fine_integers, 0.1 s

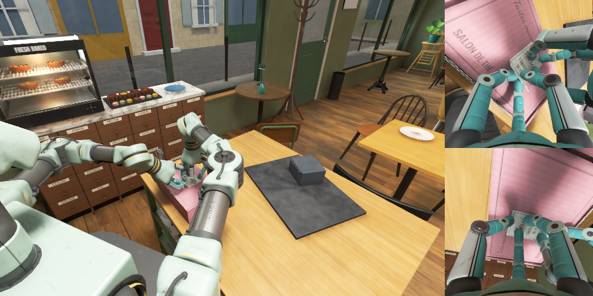R 592 56 87, 0 0 -100, -74 67 0, 19, tips 0 -18 146, 15 9 146, -15 9 146. L 545 89 91, 55 -28 -79, 70 -36 62, 3, tips 0 11 146, 8 -5 144, -7 -5 144. Base. Camera -19 -329 687, 77 33 -54, 39 -92 0
59237,5557,8731,-12738,28665,27,1929,0,-1780,14627,1547,895,14625,-1499,857,14635,54471,8896,9093,21656,13196,4564,345,0,1114,14626,829,-542,14403,-652,-488,14363,0,0,0

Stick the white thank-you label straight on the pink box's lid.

59200,5549,8488,-12768,28689,69,2144,0,-1957,14731,1582,858,14618,-1611,947,14720,54447,8882,9069,21672,13193,4564,1486,0,1606,14645,1161,-703,14523,-1552,-888,14563,-13,-11,5
